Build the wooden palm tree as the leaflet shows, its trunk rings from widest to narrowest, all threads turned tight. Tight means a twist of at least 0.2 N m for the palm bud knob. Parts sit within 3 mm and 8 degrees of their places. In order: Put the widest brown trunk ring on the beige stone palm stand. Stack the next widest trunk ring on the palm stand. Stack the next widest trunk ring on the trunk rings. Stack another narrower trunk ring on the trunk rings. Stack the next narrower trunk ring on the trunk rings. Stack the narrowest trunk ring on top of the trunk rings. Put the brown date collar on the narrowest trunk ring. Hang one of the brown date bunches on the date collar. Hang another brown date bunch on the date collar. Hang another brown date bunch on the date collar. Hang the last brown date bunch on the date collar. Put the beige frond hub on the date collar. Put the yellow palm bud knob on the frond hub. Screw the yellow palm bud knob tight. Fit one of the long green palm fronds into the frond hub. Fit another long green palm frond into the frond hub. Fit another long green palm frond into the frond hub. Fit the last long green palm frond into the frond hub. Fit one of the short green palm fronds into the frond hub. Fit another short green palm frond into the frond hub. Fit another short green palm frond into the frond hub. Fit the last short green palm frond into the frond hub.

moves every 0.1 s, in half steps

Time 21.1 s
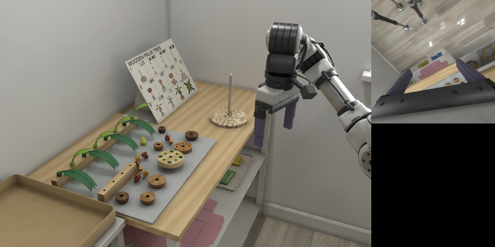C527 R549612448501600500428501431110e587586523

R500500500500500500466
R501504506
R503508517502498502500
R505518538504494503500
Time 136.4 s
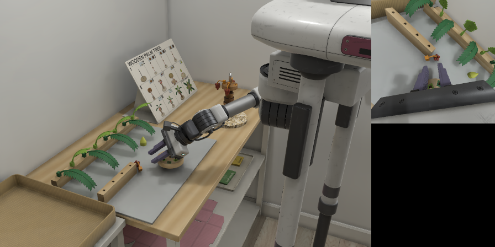C527 R467678526422563505464450579024e592626562

R498510477
R500504492500496502500
R500502500
hold
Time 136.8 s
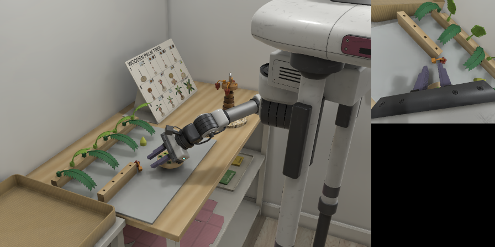C527 R466679522420561500461449577024e594630560

hold
hold
R492504500e492514498
R482510500502502500500e485536495
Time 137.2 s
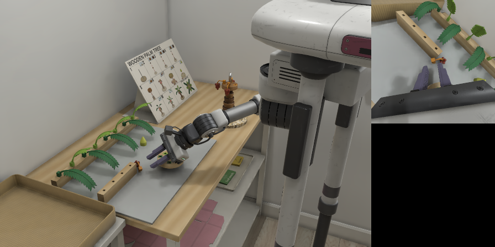C527 R465680523421561500461449577024e593631560

R469520500502504500500e473558491
R462526498502504500500e465560491
R465524499e466542495
R478518500e476522497
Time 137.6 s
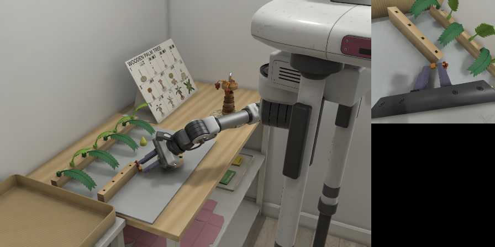C527 R459685523420561502463448577024e587641559

R490508500e488508500
Re496502499
R498500500
hold
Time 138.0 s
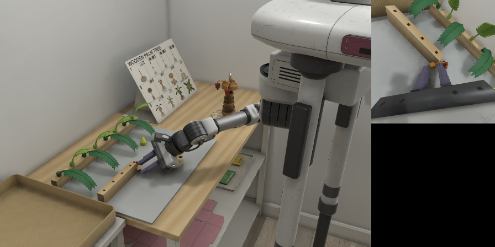C527 R458685523420561502463448577024e586642559

hold
hold
R500500500500500500476
hold
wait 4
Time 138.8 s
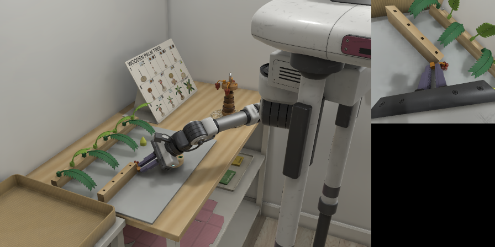C527 R458685523420561502463448577011e586642559

hold
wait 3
R505498497
R507494495
R505476495
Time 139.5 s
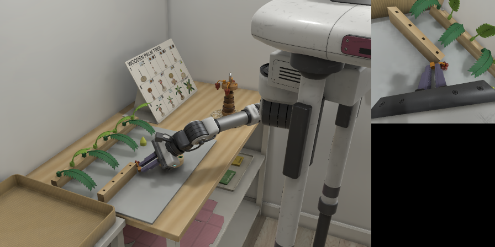C527 R458684522420561502463448577011e586642559

R502454502500502500500
R508432522498512498500
R515420546495524497500
R524422572491538496500
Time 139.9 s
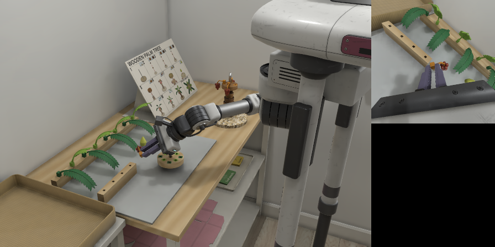C527 R461670528422562510471451582011e587636561

R531432592491548494500e522470504
R537438599489552496500e522472500
R543442600488552498500e525472499
R552446598488554500500e529478496
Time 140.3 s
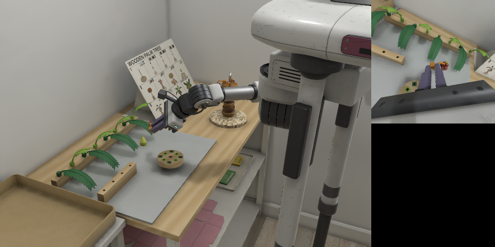C527 R469658548432566531502459591011e592630561

R559448595488554500500e530482494
R565452594488552500500
R567454593487552502500
R572456590489552504500
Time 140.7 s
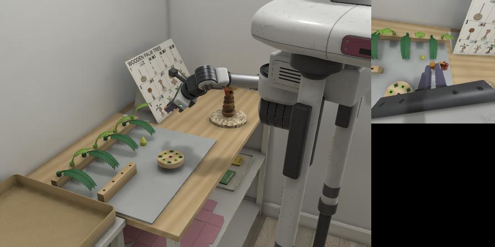C527 R481649565444569546532466589011e599627559

R574458588489552506500
R577460587491552506500
R577460587491552506500
R579460585492552509500
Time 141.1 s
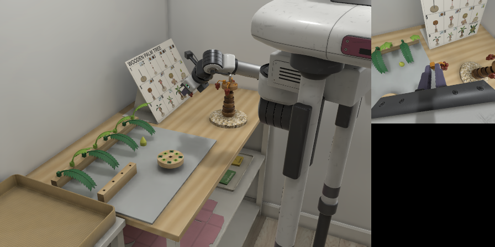C527 R499639585463571560567476570011e605624556

R581462583492552509500
R584466582494552509500
R584468580496552511500
R588472579496554511500
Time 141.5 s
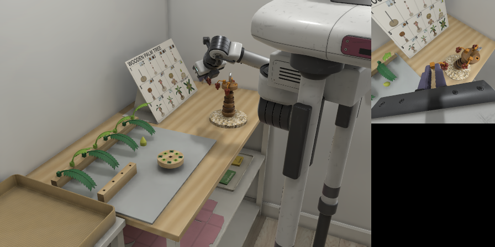C527 R516632602482572567590484541011e610622554

R593474578498554512500
R595482574500554512500
R600490569502552513500e526494483
R604504561502552511500e535476478
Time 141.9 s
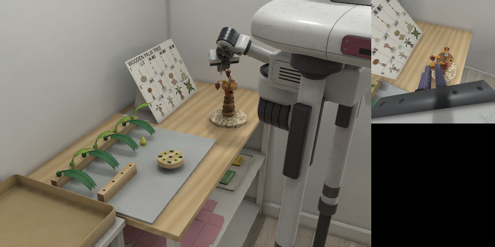C527 R534629615499572570599492509011e614621551

R604516553502550511500e538480475
R585534545504544509500
R558548538503536507500e505508493
R521546527503522505500e500494500
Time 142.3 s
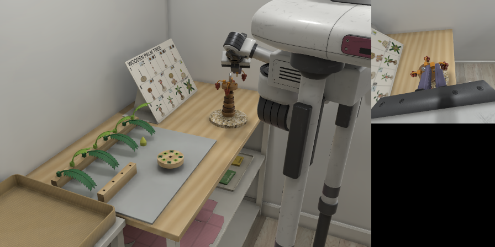C527 R552637626518571568597499475011e619620547

R497532514e495488505
R491518502500502500500
hold
hold
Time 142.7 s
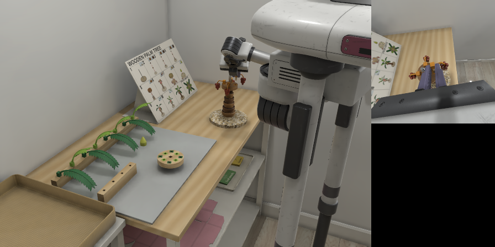C527 R551640627519571568596500473011e618619548

hold
R498500500502500498500
R498502500507502497500
R496506497513504496500
R497510495518508493500e497486504
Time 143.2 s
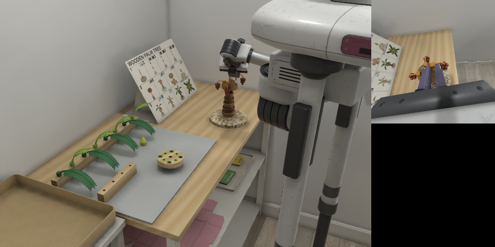C527 R551640627521568570596499472011e618619548

R495510495520510492500e496466507
R495510495520508492500e494456509
R497514495513506494500e495466507
R498516498507504497500e495478505
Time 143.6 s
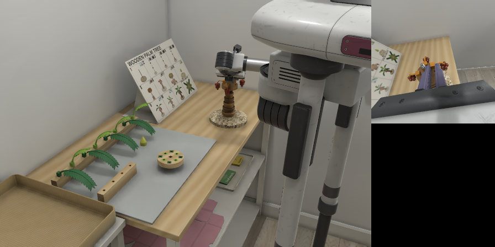C527 R550643626528557577594498467011e617612549

R498514500e497480504
R500514500e499480504
R500512500e502482500
R500512500500500500500e498484502
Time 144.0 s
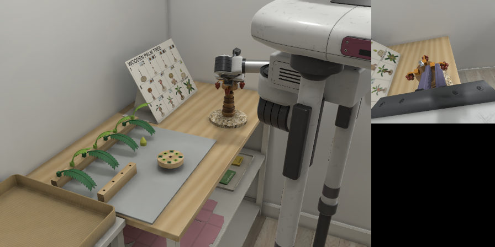C527 R550646625530555578594498465011e617608550

Re498490502
hold
hold
hold
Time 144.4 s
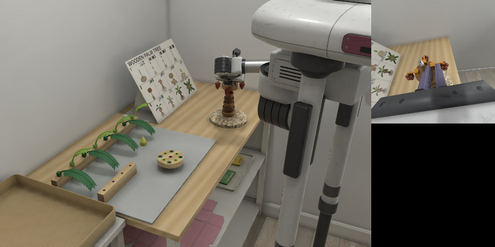C527 R550646625530554579594499465011e616606550

R500502500
R500496500
R502494502
R504494501500504500500
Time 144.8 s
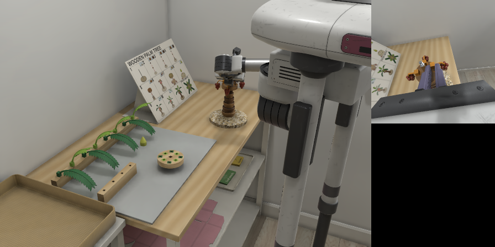C527 R550645625530555578594498465011e617606550

R502500500
R500506500
R500510500
R500510500
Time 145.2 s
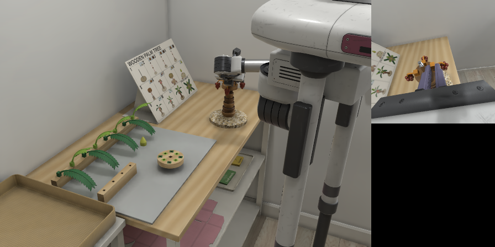C527 R550646625532555578593498463011e616606550

hold
R498508500
hold
hold
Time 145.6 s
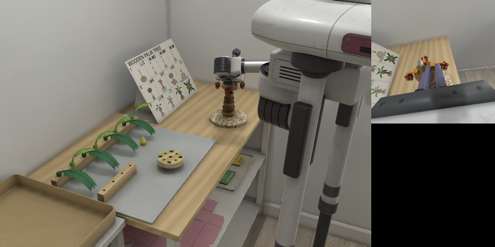C527 R550646625532554578593498463011e616606551

R500500502
R500494502
R502492502
R502494502
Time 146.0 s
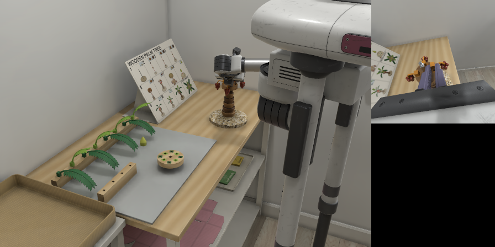C527 R550645626531555577593498464011e616606550

R502500502
R500506502
R500510500
R500510500
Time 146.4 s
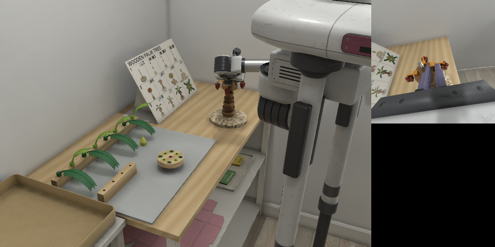C527 R550646626531555578593498463011e616606550

R498510498
R498508500
hold
hold
R500500502
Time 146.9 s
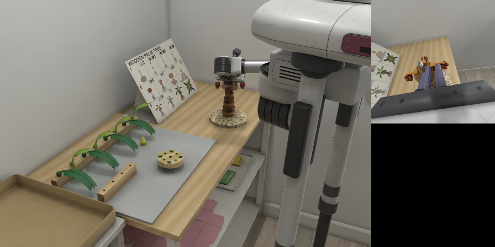C527 R550646626532554578593498463011e616607550

R498494500
R498492498
R499494496
R499500496
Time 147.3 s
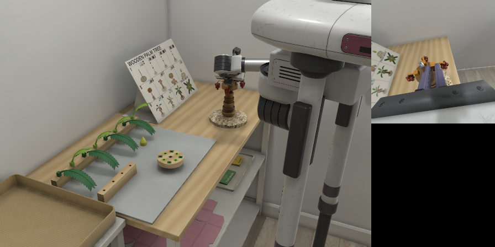C527 R550645625531555577593498464011e616606550

R498506498
R500510500
R500510500
R500508500
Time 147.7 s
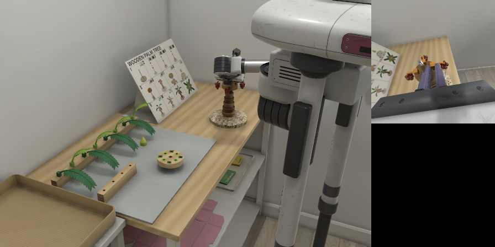C527 R550646625531555578593498463011e616607550

hold
hold
R500500502
R500496502496498501500
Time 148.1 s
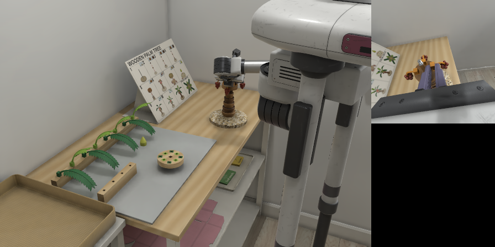C527 R550646625532555578593498463011e616607551

R500492502487496506500
R502492502480494510500
R502494502482494509500
R500498500
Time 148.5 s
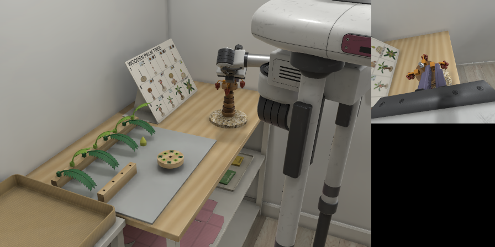C527 R550645625526564572594499467011e618606549

hold
hold
R500500500498496502500
R498502498496494501500
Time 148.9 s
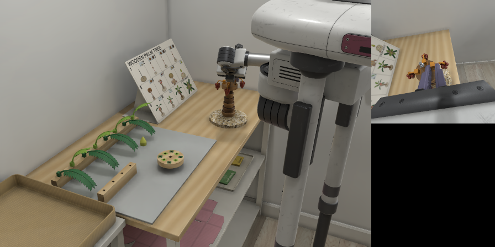C527 R550645625525565572595499467011e618606549

R498504498
R498508500500498500500
R500510502
R500510500
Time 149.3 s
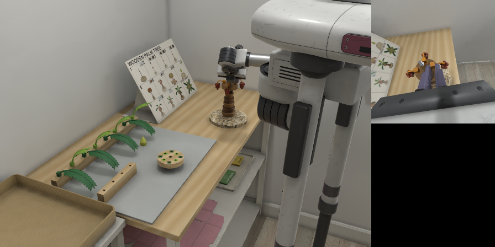C527 R550646625523566571595499470011e619607548

hold
R500504500
hold
hold
R500502500498500500500
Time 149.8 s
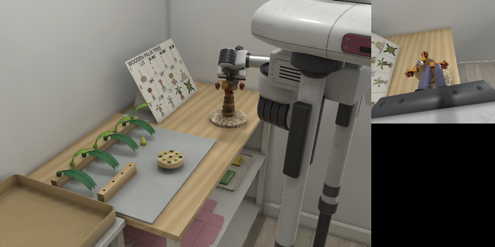C527 R550647625523566571595499470011e619607548

R500506500494500501500
R500504500485502505500
R500502498474502509500
R498500498469500510500
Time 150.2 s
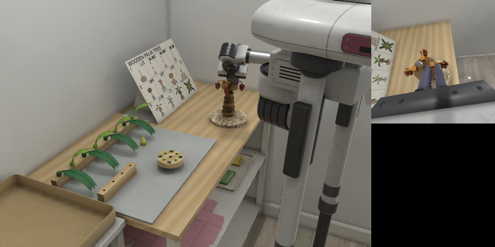C527 R550648625521576562595499469011e618607549

R498502498472498509500
R498504498483498505500
R500506500493496503500
R500510500500494500500
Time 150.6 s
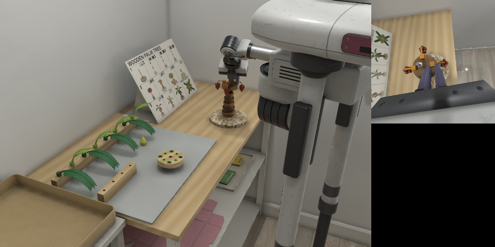C527 R550648625517583554596499471011e617607549

R500508502504494499500
R500506500
hold
hold
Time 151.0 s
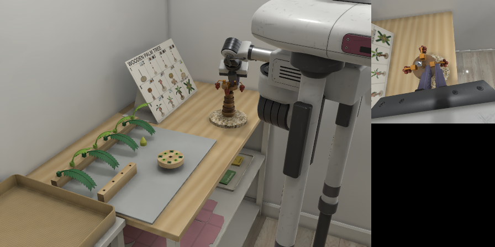C527 R550649625516581556596499473011e618608549

hold
R500502500
R500500500498500500510
R500500500498500500505
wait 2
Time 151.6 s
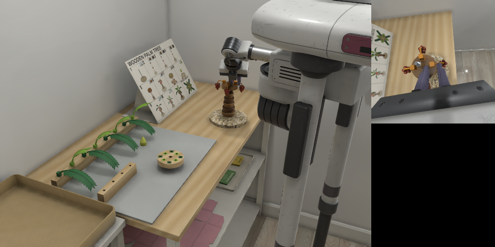C527 R550649625517582555596499473020e618608549

hold
hold
hold
hold
R497490493
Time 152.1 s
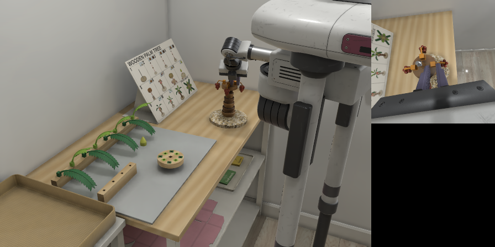C527 R550649625516582555596499473016e618608549

R495478483
R490468459498500502500
R486468436491500504540
R483490413480502506540
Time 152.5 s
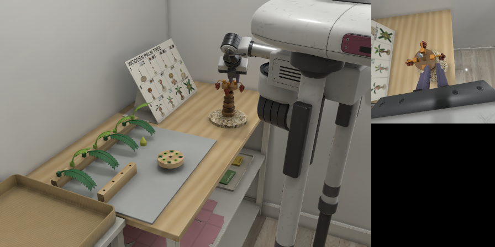C527 R548643617515583553596499473016e619605548

R482520396470502506540
R473538391466502507540
R463540391465502509540
R452540395465502511540
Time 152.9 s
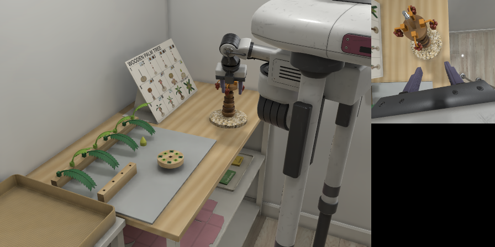C527 R542648595511593535596499472063e620609547

R445540397465502511540
R438540400465502509533
R436540402464502509500
R433538405465502509500e475450524
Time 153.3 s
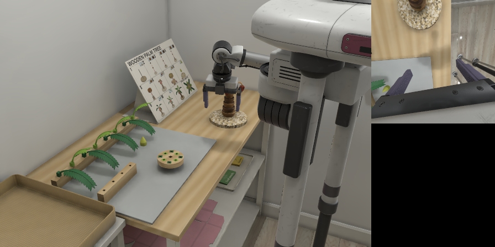C527 R530656575504599511596499471110e614616551

R431538409465502511500e473452523
R430534413467504512500e460502525
R423536413465502511500
R418536418465502511500
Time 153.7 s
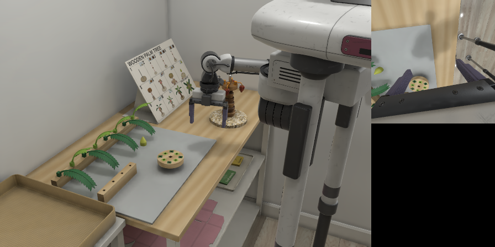C527 R515664557497599487595499469110e606614557

R416534422465502511500
R412532428467502512500
R411532433467502512500e436564516
R412528442469502512500e433564511
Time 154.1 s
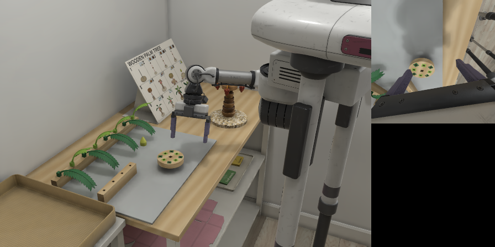C527 R497671541489593464595499468110e593626561

R418524451471502511500e440556506
R439518467480502508500e455538503
R463512480489502506500e476526499
R483504493495502503500
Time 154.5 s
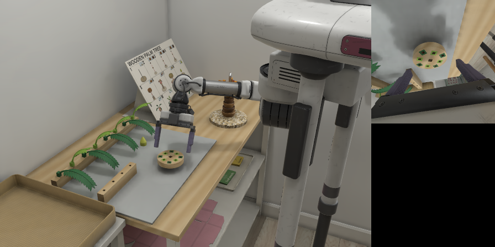C527 R485674534484586451594500467110e583634562

R494500499
hold
R500500500
hold
R498508498
R499518496
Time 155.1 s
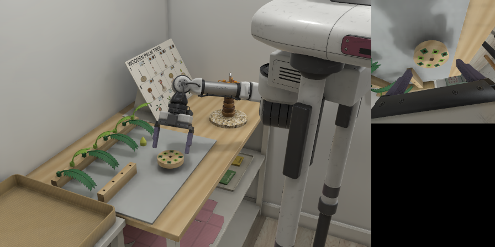C527 R483675534482585450594500467110e583635562

R499532496
R498542498
R498538500
R500528500
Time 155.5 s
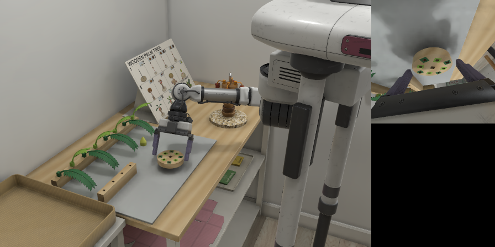C527 R483682533482585450594500467110e583638561

hold
R500504500
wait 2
R500500500500500500460
R500500500500500500460
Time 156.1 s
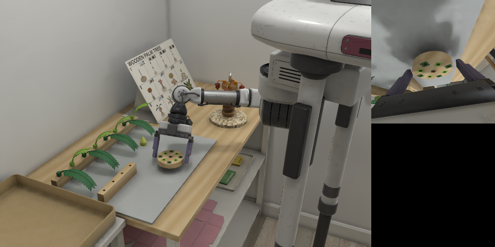C527 R483684533482585450594500467110e583639561

R500500500500500500460
R500500500500500500460
R500500500500500500460
R500500500500500500490
R500492500500500500490
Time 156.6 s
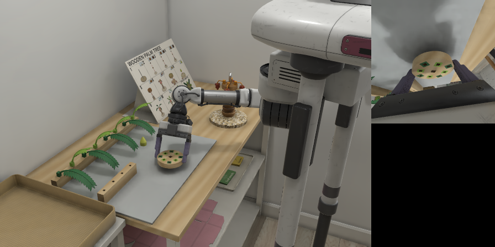C527 R483684533482585450594500467093e583639561

R500480500500500500490
R508458500500496500500
R522434502500490500500
R550430506500478500500e520468504
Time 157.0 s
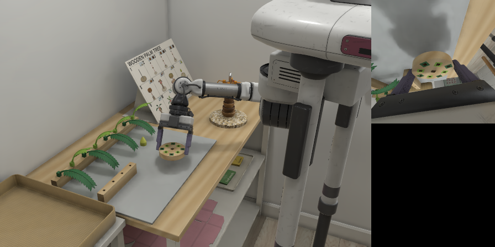C527 R486674533485585450596500471093e584635562

R584444511498464500500e538476495
R607458517498452500500e555480489
R616462523500448500500e553468488
R612460532500446498500e556428495
